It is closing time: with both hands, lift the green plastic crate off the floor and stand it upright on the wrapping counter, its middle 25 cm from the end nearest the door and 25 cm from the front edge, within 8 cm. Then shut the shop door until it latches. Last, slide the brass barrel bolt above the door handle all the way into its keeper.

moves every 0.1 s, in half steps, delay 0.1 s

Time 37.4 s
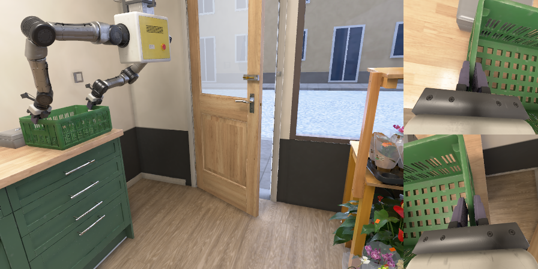C518 R303576664439576523535501594021e358529730 L268575573440577523536500593010e323468535

hold
hold
hold
hold
hold
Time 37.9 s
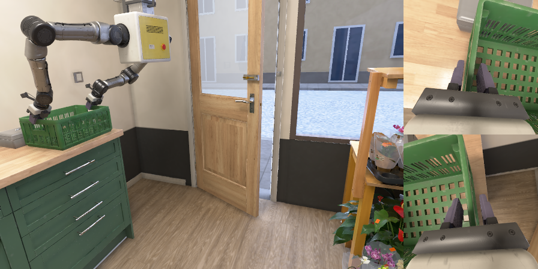C518 R303576664439576522535501594036e358529730 L268575573440577523536501593033e323467535

R500484500 L502484501
R502458501498502499500 L502458501
R507436504496508503514 L502428505500502500514
R521424507493514505500 L507406515502508501500
R538438514488524509500 L518408526502512501500
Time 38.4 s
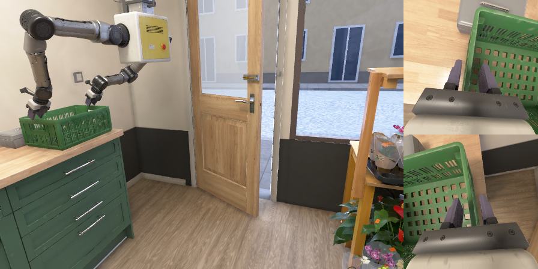C518 R304568665440576523538502593036e357528732 L268566574440577523536501593036e324459535

R554472523481536514500 L524430539501516503500
R565506527478544515500 L529456548503520504500
R570528527477546517500 L530476549504522502500
R568544526477546517500 L530490546504522502500
R569554529477546517500 L529500548503520504500
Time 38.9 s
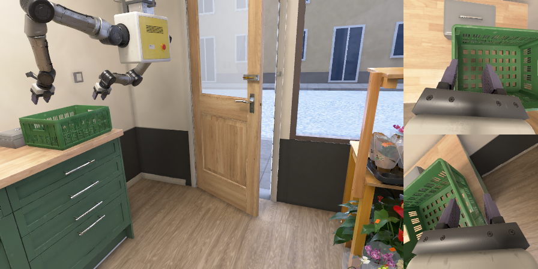C518 R318562671439573530564524573050e366536736 L275549584443575533551500586050e327444536

R570558527477546517500 L529508548503520504500
R568562526477544517500 L529510548504520502500
R566564525477544517500 L530512546502520501500
R566566525478542515500 L528516545502520501500
R558560523481538514500 L524516540504518502500
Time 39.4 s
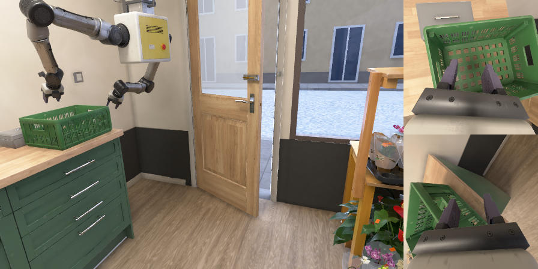C518 R337578678442572539582548532050e387550738 L283551597449573545566500575050e326449536

R547548519484532512500 L521512532501514503500
R530532512489520508500 L514508521501510503500
R513514505496508503500
L499500502
R498498499500500500500
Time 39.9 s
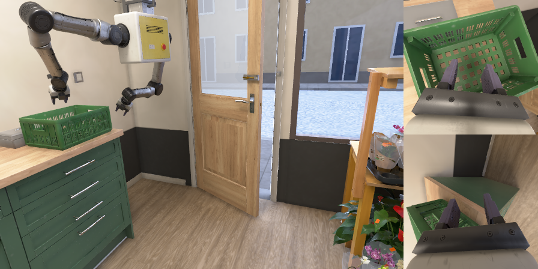C518 R348589682446572544581558506050e402555739 L288554605453571552574500567050e324454536

R500500500
B498500499
B494499496
B488498491
B480498486
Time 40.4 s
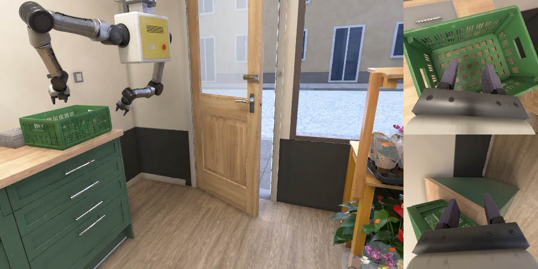C518 R348589682446572544581558505050e403555738 L288553605453571552575500566050e325454536

B473497481
B467495477
B461494473
B455493469
B450490465
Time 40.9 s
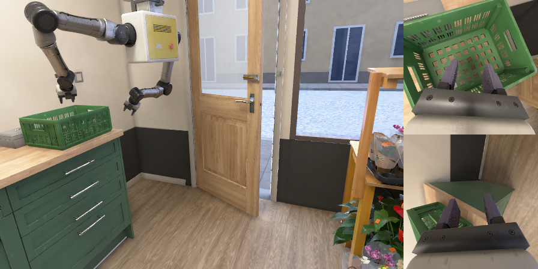C518 R365589681450572548582558499050e423555732 L298554609457571556580500560050e330454537

B446488463
B443486460
B439483458
B437480456
B435477454
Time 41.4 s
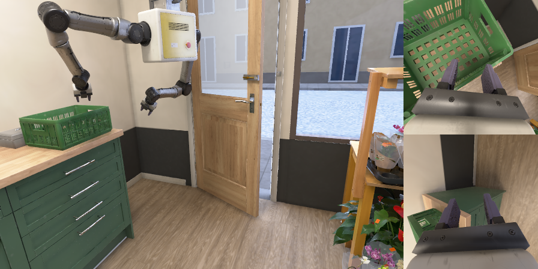C518 R398589677457572555580558487050e463555720 L322553615466571562588500548050e342454540

B435475453
B435472453
B436469453
B438467453
B441466455
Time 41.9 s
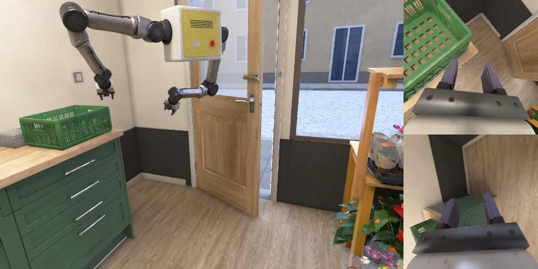C518 R441589672468572562577558473050e513555702 L354554624478571567595500532050e361454546

B444466456
B448466458
B453466461
B458468464
B463470467
